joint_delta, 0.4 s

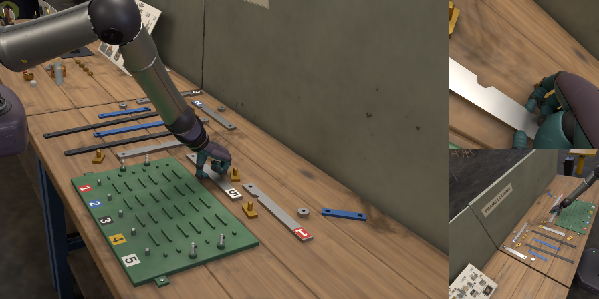R joints 41 70 35 94 41 -17 -80, 610 -99 -2, 0 0 -100, 100 0 0, 14, tips 18 26 107, 17 66 108, 6 44 64, -10 41 57, -22 41 52. Torso joints 768. Base. Camera -2 -1149 702, 47 76 -45, 86 -50 5

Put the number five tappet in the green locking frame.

R496392458537540595483486t501518492i504482489m500502499r499501499l500500500 B500500500
